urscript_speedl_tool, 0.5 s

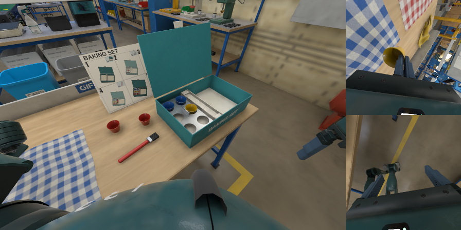R 381 296 139, 0 100 1, 98 0 -20, 110. L -596 396 210, -80 59 8, -59 -81 7, 4. Base. Head 12 46. Camera 499, 0 72 70, 100 0 0

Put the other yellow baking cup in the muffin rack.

speedl(in_tool([0.000, 0.000, 0.000, 0.00, 0.00, 0.00]), a=5) # right
rq_move(0) # right
speedl(in_tool([-0.017, 0.001, -0.043, 0.54, -0.04, 0.08]), a=5) # left
rq_move(246) # left
set_base([0.000, 0.000, 0.000])
set_head([0.00, 0.00])
